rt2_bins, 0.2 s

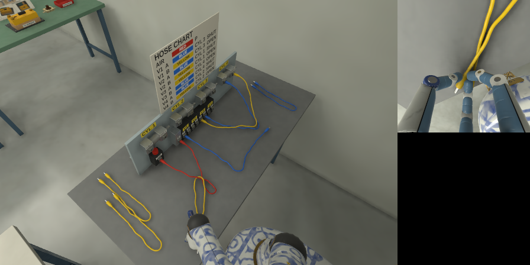R 326 127 23, 0 0 -100, -87 -49 0, 9, tips 0 -11 144, 14 7 143, -1 11 141. Base. Camera 190 300 1042, 38 -48 -79, -79 -62 0

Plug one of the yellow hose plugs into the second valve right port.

0 128 128 139 128 128 128 255 128 123 132 133 132 133 122 131 134 128 128 128
